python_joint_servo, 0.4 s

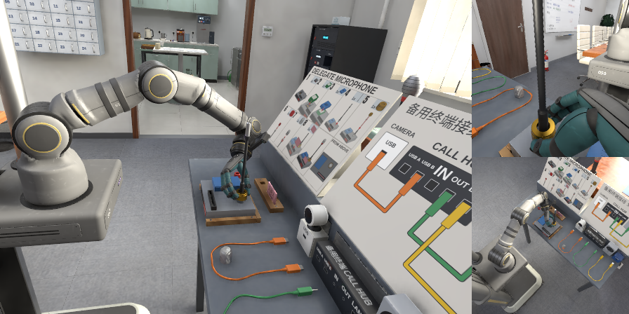R joints -15 60 3 64 141 -99 22, 507 -25 861, 24 -66 -71, -94 -34 0, 26, tips 14 19 105, 20 57 106, 5 58 105. Torso joints 509. Base. Camera 331 -649 1266, 22 88 -42, 98 -20 8
arm.servo_j([-0.254, 1.046, 0.047, 1.122, 2.453, -1.733, 0.381])
arm.gripper.move(0.026)
arm.move_thumb(0.014, 0.019, 0.105)
arm.move_index(0.020, 0.057, 0.106)
arm.move_middle(0.005, 0.058, 0.105)
torso.move(0.509)
base.move(0.000, 0.000, 0.000)

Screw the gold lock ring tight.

arm.servo_j([-0.284, 0.905, 0.057, 1.388, 2.330, -1.544, 0.355])
arm.gripper.move(0.032)
arm.move_thumb(0.014, 0.016, 0.105)
arm.move_index(0.021, 0.060, 0.106)
arm.move_middle(0.005, 0.061, 0.106)
